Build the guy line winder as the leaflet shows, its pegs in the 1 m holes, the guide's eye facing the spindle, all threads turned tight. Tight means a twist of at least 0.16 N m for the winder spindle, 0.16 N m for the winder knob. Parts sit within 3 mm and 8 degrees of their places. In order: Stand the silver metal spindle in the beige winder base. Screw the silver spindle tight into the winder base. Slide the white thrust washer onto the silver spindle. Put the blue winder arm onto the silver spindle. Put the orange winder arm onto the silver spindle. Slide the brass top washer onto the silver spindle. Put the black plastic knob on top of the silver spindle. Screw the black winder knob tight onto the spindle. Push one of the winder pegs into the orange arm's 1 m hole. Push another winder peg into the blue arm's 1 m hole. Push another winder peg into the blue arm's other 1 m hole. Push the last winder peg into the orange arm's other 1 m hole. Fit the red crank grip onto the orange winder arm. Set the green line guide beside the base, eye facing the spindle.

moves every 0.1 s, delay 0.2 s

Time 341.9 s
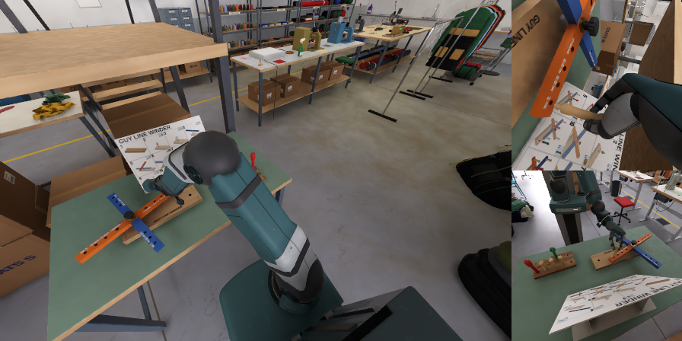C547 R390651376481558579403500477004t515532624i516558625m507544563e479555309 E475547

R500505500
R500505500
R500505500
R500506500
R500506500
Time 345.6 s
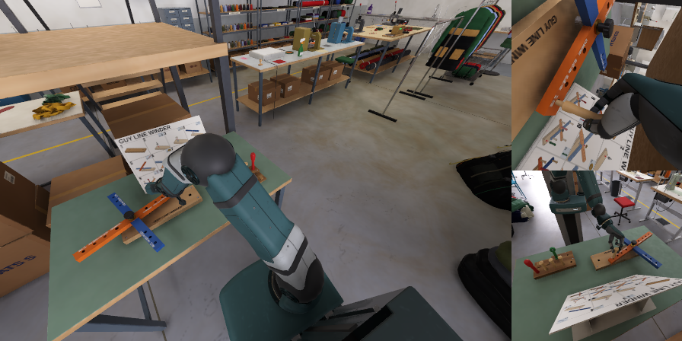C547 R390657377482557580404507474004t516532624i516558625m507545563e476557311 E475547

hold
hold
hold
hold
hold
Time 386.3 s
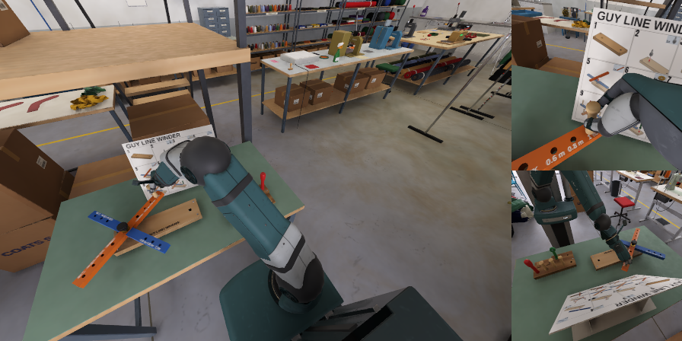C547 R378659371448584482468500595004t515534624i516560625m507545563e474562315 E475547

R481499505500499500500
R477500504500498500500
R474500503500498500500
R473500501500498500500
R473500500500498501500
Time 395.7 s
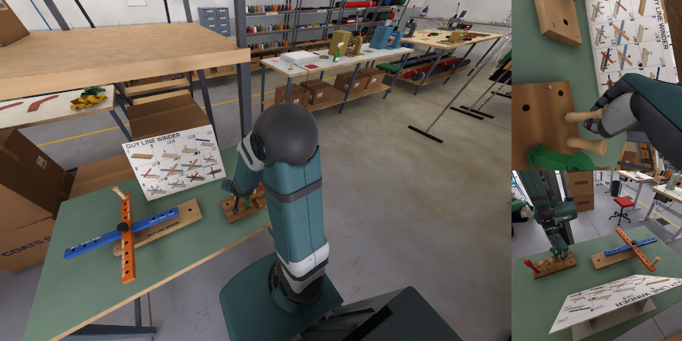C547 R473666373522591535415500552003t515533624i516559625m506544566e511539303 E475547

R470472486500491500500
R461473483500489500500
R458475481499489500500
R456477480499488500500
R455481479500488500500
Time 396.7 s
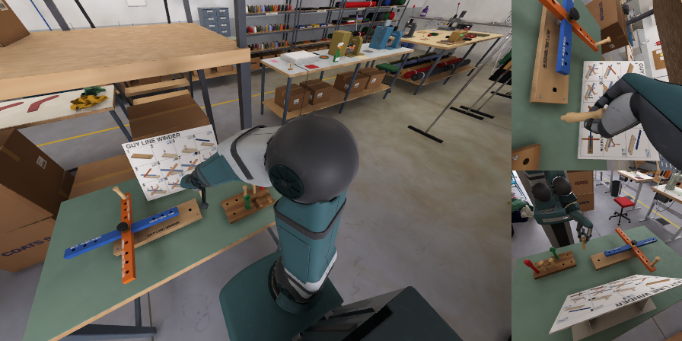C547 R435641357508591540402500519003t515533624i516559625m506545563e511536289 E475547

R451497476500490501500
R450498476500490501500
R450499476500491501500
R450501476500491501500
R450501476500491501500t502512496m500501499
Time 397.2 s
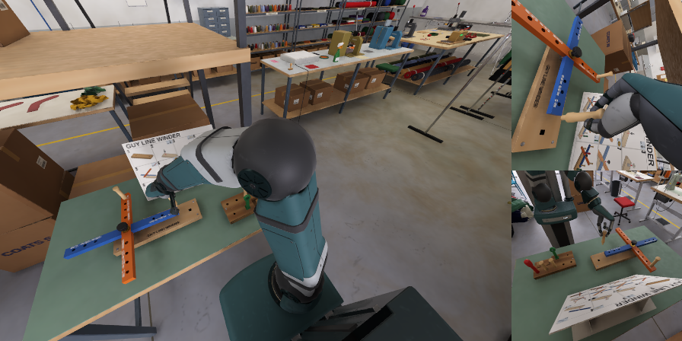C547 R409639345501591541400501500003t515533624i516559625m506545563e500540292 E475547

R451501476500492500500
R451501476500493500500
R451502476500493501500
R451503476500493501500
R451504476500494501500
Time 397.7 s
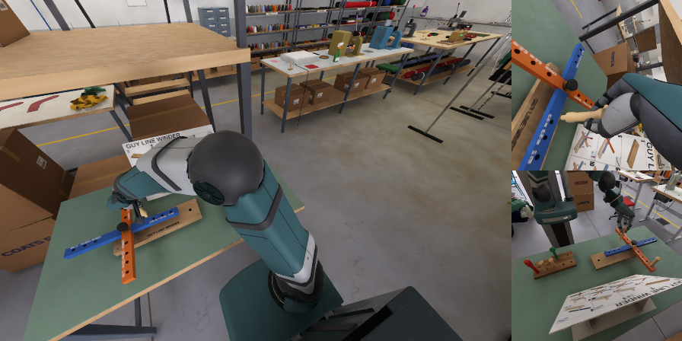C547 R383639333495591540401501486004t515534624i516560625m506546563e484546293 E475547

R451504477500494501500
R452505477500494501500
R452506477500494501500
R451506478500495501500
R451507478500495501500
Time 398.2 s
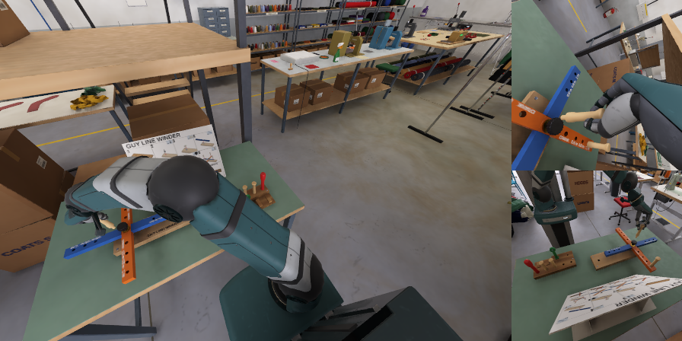C547 R357641321490591539403501474004t515534624i516560625m506546562e467559292 E475547

R452508478500495501500
R454509479500496501500
R460512481500497501500
R469515486500497501500
R483516492
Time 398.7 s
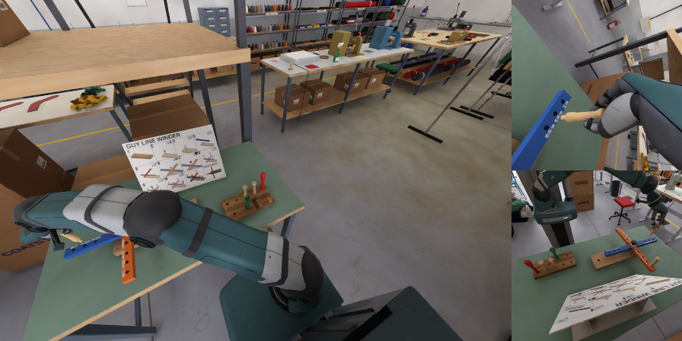C547 R331644310487591538406501466004t515534624i516560625m506546562e449582290 E475547

R494514497
R499508499
hold
hold
hold
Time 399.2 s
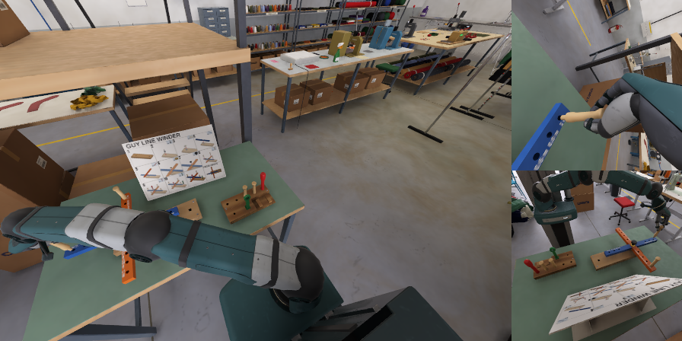C547 R325651307486591538407500464004t515534624i516560625m506546562e445590289 E475547

R501500501
R501502502499501502500
R501503503499502504500
R502504503499502503500
R501505501
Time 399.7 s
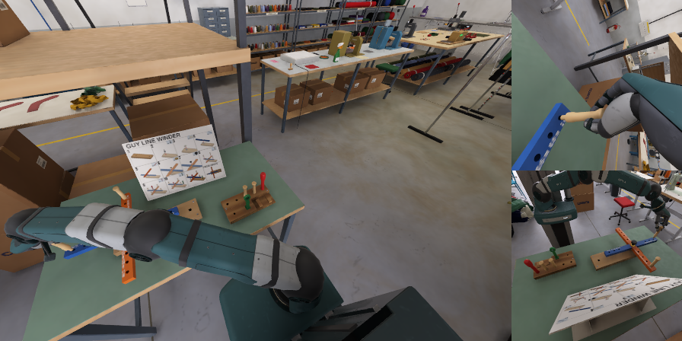C547 R325651308483591538406497466004t515534624i516560625m506546562e446588289 E475547

R500506500
R500506500
R501505500
R500505500
R500505500
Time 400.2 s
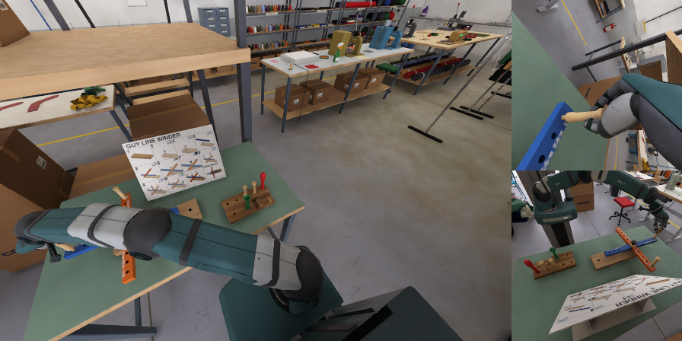C547 R325654308483591537406496467004t515534624i516560625m506546562e446588290 E475547

R500505500
R501505500
R500505500
hold
hold
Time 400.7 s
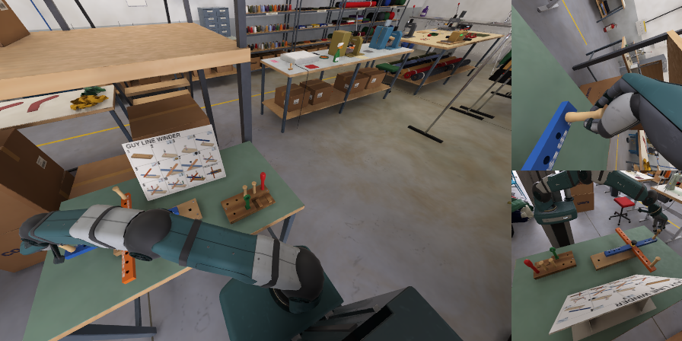C547 R325657308483591537406496467004t515534624i516560625m506546562e446590290 E475547

hold
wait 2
Rt501506498i500494498
Rt500499500i500499500
Rt500498500i500502500
Rt500496500i500504500
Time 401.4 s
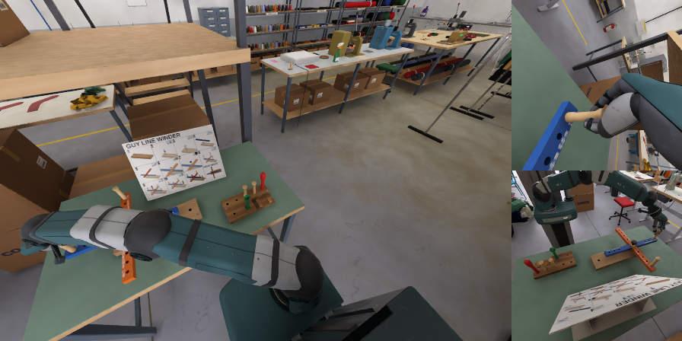C547 R325658308483591537406496467005t515533624i516560625m506546562e446590290 E475547

Rt500495500i500506500m500500502
Ri500506500m500498506
Rm500499504
Ri499501500m500499507
Ri499500500
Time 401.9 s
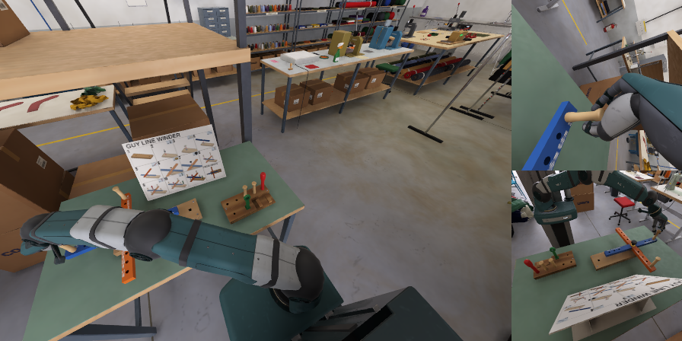C547 R325658308483591537406496467013t515527624i516566625m506544566e446590290 E475547

Rm500501504
Rm500500502
Rm500500502
hold
R501496499m500500502
R503489496
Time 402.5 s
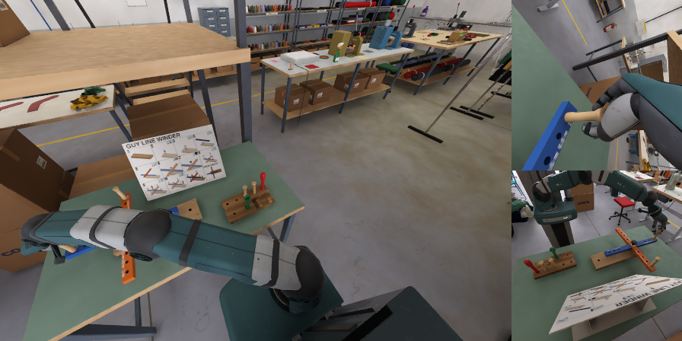C547 R325658308483591537406496467014t515527624i515567625m507544573e446590290 E475547

R508482495
R515476496500500500500
R525477502500501500500
R538484512499503499500
R546491520499505499500
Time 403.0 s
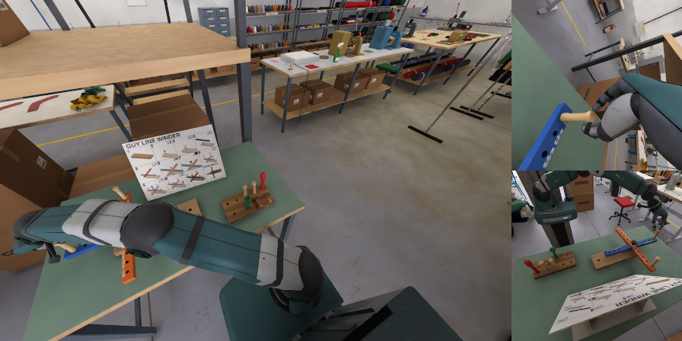C547 R332648307482591537406495467014t515527624i515567625m507544574e452577289 E475547

R548493523499506499500
R547494523499506498500
R548494523499506498500
R548495524499506498500t500499500i500501500
R548496524499507498500
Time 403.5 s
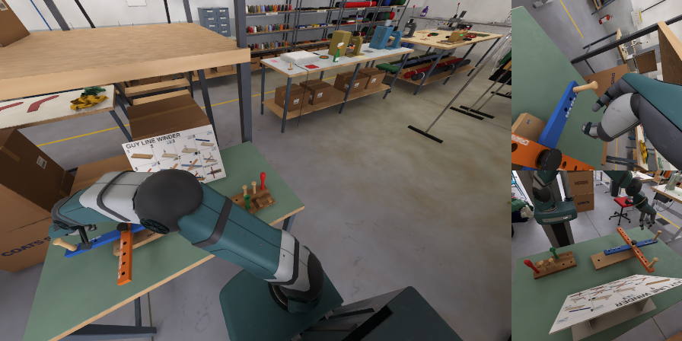C547 R357644318487592537403496477014t515527624i515567625m507544574e469557291 E475547

R548497524499507499500
R548498524499507499500
R548498525499508498500
R548499525499508498500
R548499525499508499500
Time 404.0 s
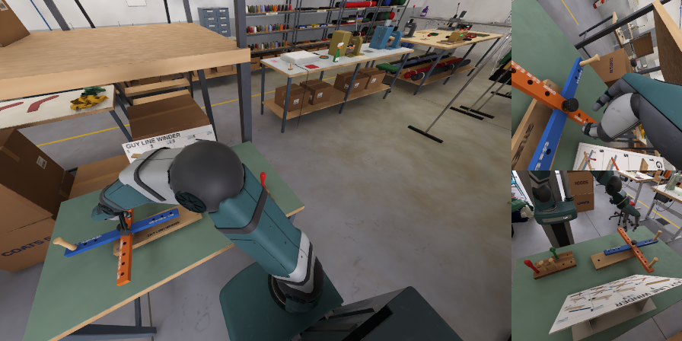C547 R383642330493593537401496490015t515526624i515568625m507544574e485546293 E475547

R548499525499509499500
R548500525499510499500
R548500526499510499500
R548500526499510499500
R549501525499511499500
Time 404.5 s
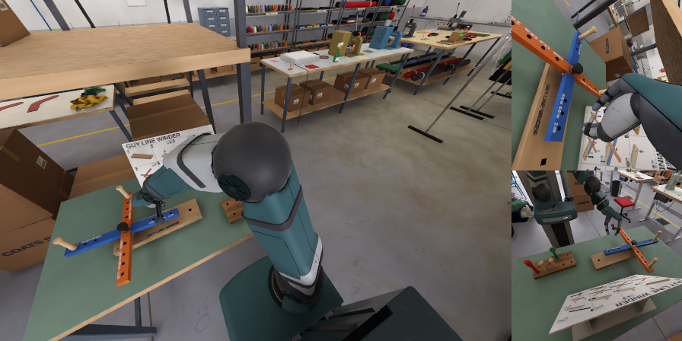C547 R409642342499593535400497507015t515526624i515568625m507544574e500539292 E475547

R549502526499511499500t500499500
R549502526499512499500
R549503526499512499500
R549504526499513499500
R550506527499513499500i500501500
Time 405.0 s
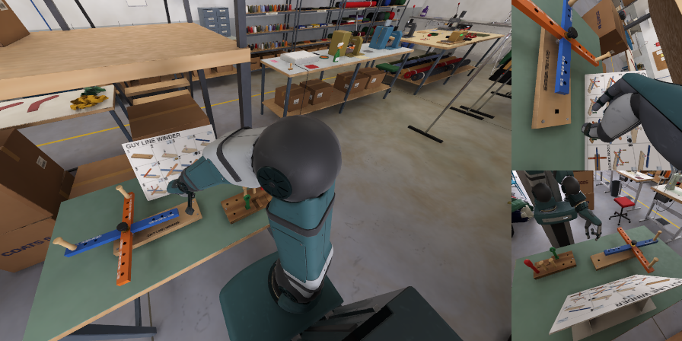C547 R435643354507594533404498527016t515525624i515568625m507544574e512536289 E475547

R550508526499514499500
R549509526499514499500
R549512526499514499500
R549515526499514499500
R548517525500514499500
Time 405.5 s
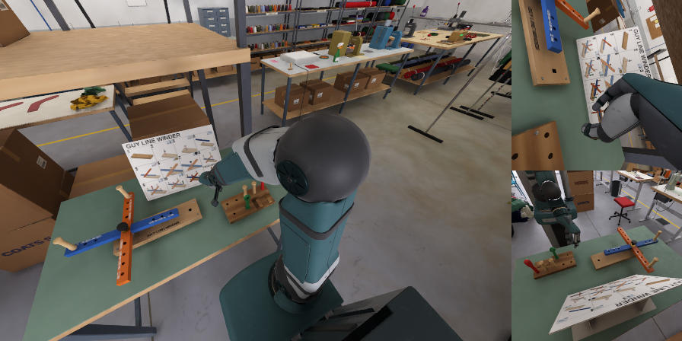C547 R460648366515595528414499551016t515525624i515569625m507544574e517536289 E475547

R545518523500513500500
R539520521500512500500
R528520517500508499500
R516517511500504499500
R508511506
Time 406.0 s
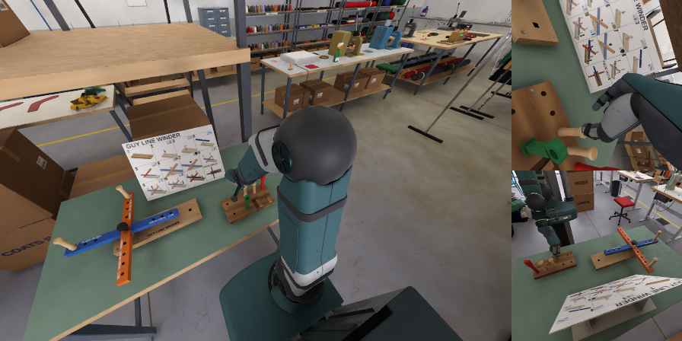C547 R480658376521595523427500568016t515525624i515569625m507544574e516537298 E475547

R504505503500501500500
hold
hold
hold
hold
R502506501
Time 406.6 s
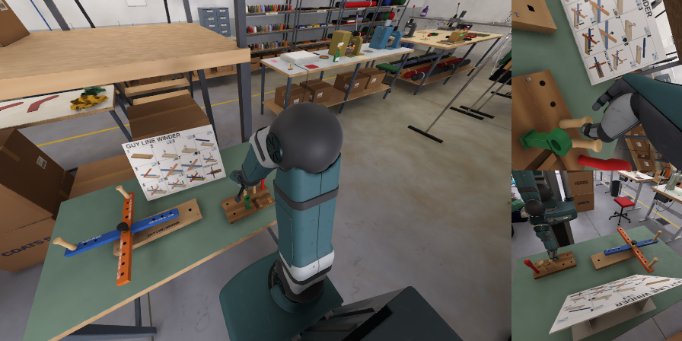C547 R482661377521595522428500570016t515525624i515569625m507544574e515538301 E475547

R503512503500501500500
R503515504
R503516504500501500500
R504514503
R503511502500501500500
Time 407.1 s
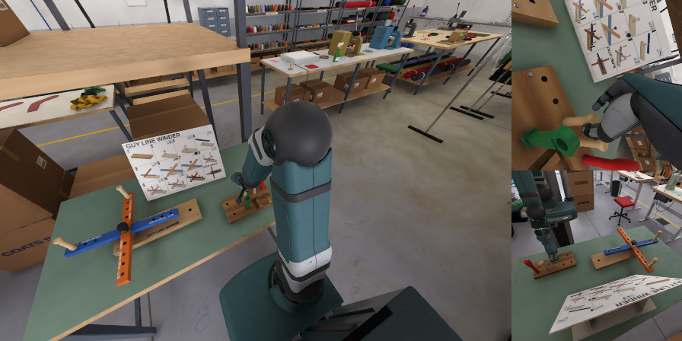C547 R483667379522595522429500571016t515525624i515569625m507544574e513541307 E475547

R502506501
hold
hold
Rt500504500i500495500
hold
Ri500495500
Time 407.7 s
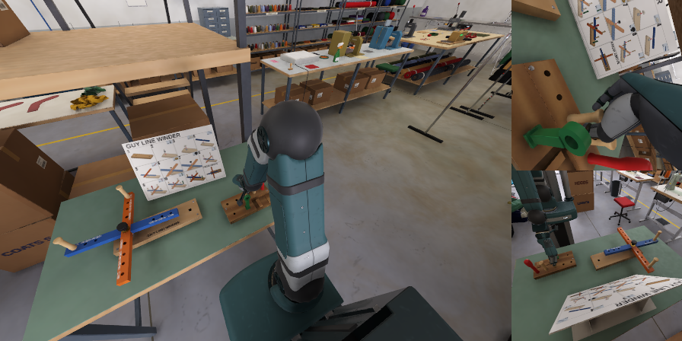C547 R484670379522595522430500571016t515525624i515568625m507544574e512542310 E475547

Rt500503500i500495500
Rt500503500i500495500
Rt500503500i500495500
Rt500503500i501495500
Rt500499500i500498500
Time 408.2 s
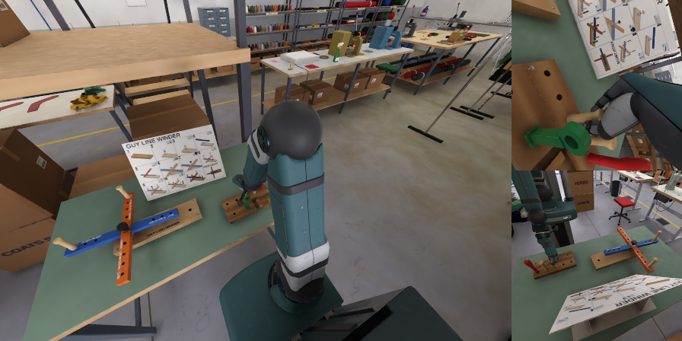C547 R484670379522595522430500571007t515531624i515561626m507544574e512542310 E475547

Rt500504499i501495498m500500499
Rt501509497i502491496m500500497
Rt501513496i502488495
Ri501490496m500500497
Rm500500497
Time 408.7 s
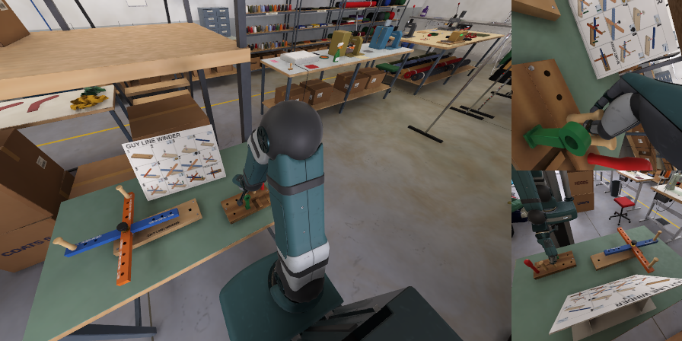C547 R484670379522595522430500571004t515531624i516558625m507544572e512542310 E475547

Ri502490497m500500497
Rm500500497
R500499500m500500497
R500493500
R500485500t502511497i501489496m500500497
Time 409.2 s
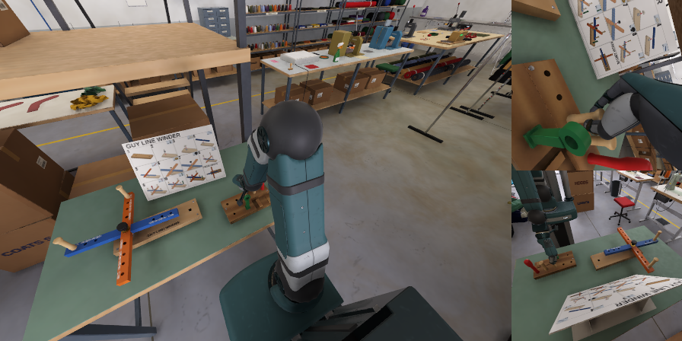C547 R484670379522595522430500571004t515532624i516558625m507544567e512542310 E475547

R498477499500499500500
R492474497500498500500m500500497
R478480491500494500500
R463488486500490500500
R454491483500487500500
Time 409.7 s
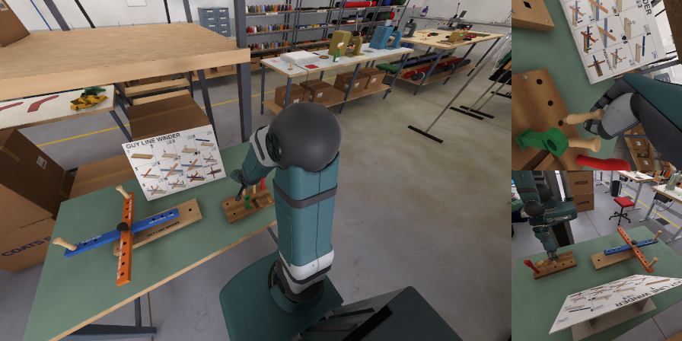C547 R479659378521595523427500568004t515532624i516558625m507544564e514538300 E475547

R451491482500487500500
R450491480500487500500
R449492480500487500500
R448492480500488501500
R448491479499488501500
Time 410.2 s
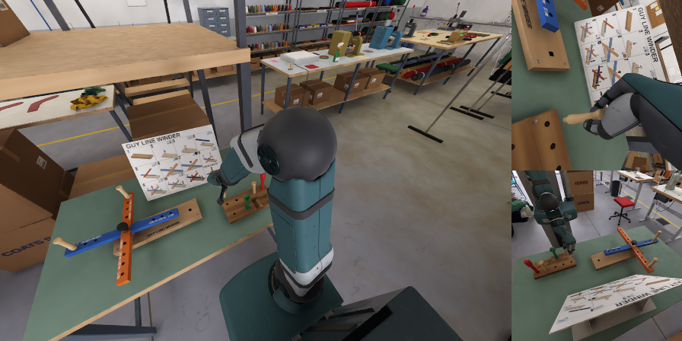C547 R455654369516595528412500548004t515532624i516558625m507544563e510538297 E475547

R449491479499488500500
R449492479500489501500
R449492479500489501500
R449492479500490500500
R449491479500490501500
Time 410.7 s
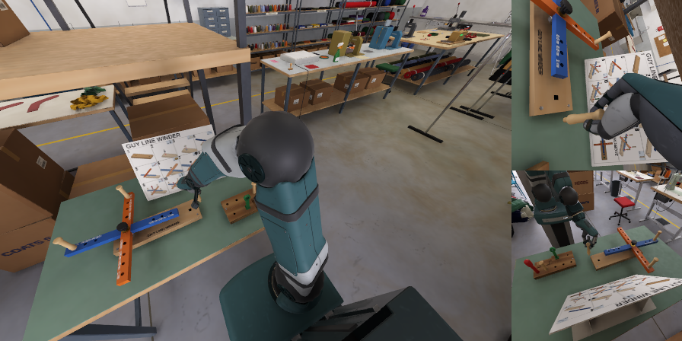C547 R428650359509595530404500529004t515532624i516558625m507544563e503540297 E475547

R450492479500491501500
R457497482500492500500
R466503486500494500500
R480510491
R493513495
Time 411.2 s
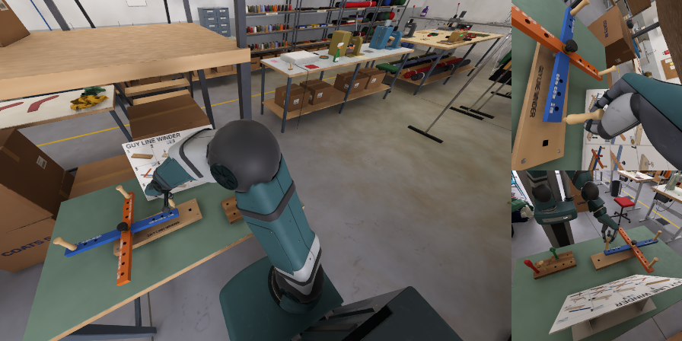C547 R405647350505595531401501513004t515532624i516558625m507544563e493543298 E475547

R499508498500500501500
hold
R500500499
hold
hold
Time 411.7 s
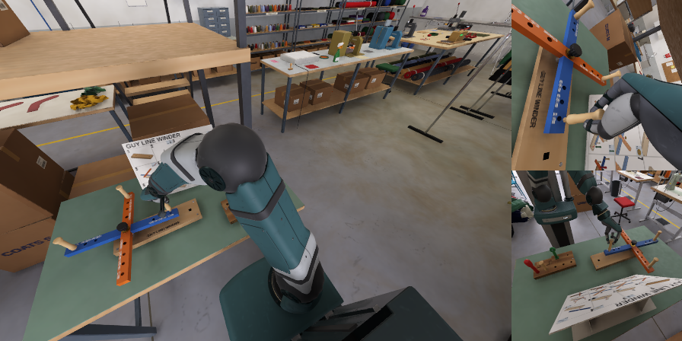C547 R403651349504595531401500513004t515532624i516558625m507544563e490545299 E475547

R500501498
R501502496500499500500
R502503496
R501504496
R501505497
R500505499
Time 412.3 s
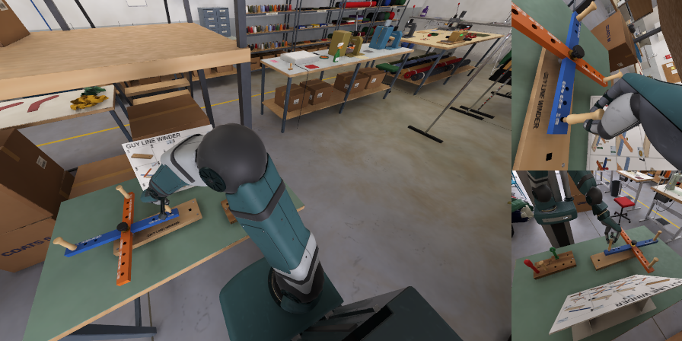C547 R403652347503595531401500512004t515532624i516558625m507544563e490545298 E475547

R500505500
R500505500
R500505500
R500506500
R500506500
